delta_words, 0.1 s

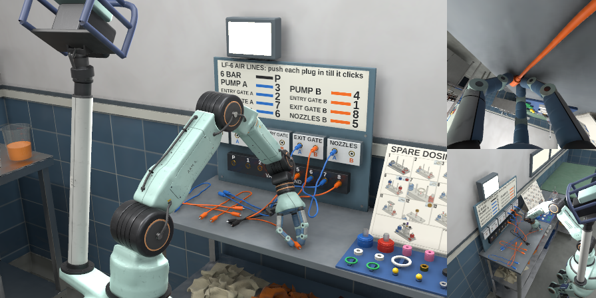R 204 801 1460, 19 81 -55, 96 -4 27, 9, tips 0 -24 147, 5 3 147, -8 3 149. Base. Camera 1677, -1 32 95, 100 3 0

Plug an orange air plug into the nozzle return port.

R right 2 down 5 tipright 1 open 15t500529482i465480464m538479461 B500500500
